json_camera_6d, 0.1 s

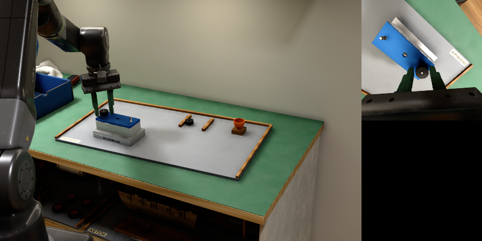R -235 -31 1503, 4 89 45, -94 18 -28, 34. Camera 720, -4 -89 -44
{"arm": {"position": [-0.235, -0.031, 1.503], "rotation": [0.330, 0.410, -0.850, -0.943, 0.182, -0.279], "gripper": 0.034}}

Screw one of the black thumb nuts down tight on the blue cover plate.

{"arm": {"position": [-0.236, -0.031, 1.503], "rotation": [0.722, 0.283, -0.631, -0.691, 0.347, -0.634], "gripper": 0.034}}
